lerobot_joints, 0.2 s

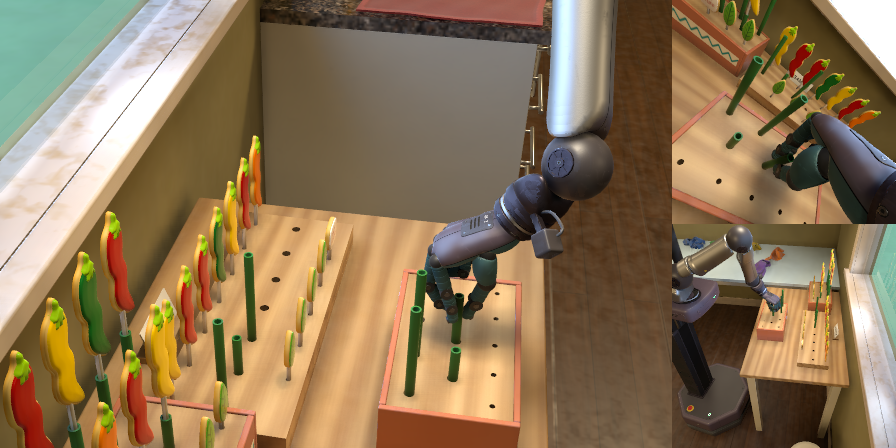R joints -12 59 39 118 56 -51 -46, 409 284 139, 0 -1 -100, 98 18 -1, 4, tips 13 34 125, 24 51 126, 6 54 125, -10 41 62, -21 39 56. Torso joints 821. Base. Camera 250 1181 863, 28 -78 -56, -94 -34 2
{"j1.pos": -11.7, "j2.pos": 59.0, "j3.pos": 39.3, "j4.pos": 117.6, "j5.pos": 55.9, "j6.pos": -51.4, "j7.pos": -46.5, "grip.pos": 4, "thumb_x.pos": 13.1, "thumb_y.pos": 33.7, "thumb_z.pos": 124.6, "index_x.pos": 23.8, "index_y.pos": 50.9, "index_z.pos": 125.8, "middle_x.pos": 6.3, "middle_y.pos": 53.9, "middle_z.pos": 124.6, "ring_x.pos": -10.0, "ring_y.pos": 40.9, "ring_z.pos": 61.9, "little_x.pos": -21.3, "little_y.pos": 39.5, "little_z.pos": 56.3, "t1.pos": 821.0, "forward.pos": 0.0, "left.pos": 0.0, "turn_left.pos": 0.0}

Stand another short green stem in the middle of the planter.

{"j1.pos": -13.0, "j2.pos": 62.0, "j3.pos": 37.8, "j4.pos": 115.6, "j5.pos": 55.1, "j6.pos": -51.8, "j7.pos": -46.5, "grip.pos": 0, "thumb_x.pos": 15.6, "thumb_y.pos": 40.6, "thumb_z.pos": 123.1, "index_x.pos": 23.3, "index_y.pos": 50.0, "index_z.pos": 124.9, "middle_x.pos": 6.3, "middle_y.pos": 54.2, "middle_z.pos": 124.6, "ring_x.pos": -10.5, "ring_y.pos": 40.3, "ring_z.pos": 62.5, "little_x.pos": -20.8, "little_y.pos": 39.4, "little_z.pos": 56.7, "t1.pos": 821.0, "forward.pos": 0.1, "left.pos": 0.2, "turn_left.pos": 0.0}
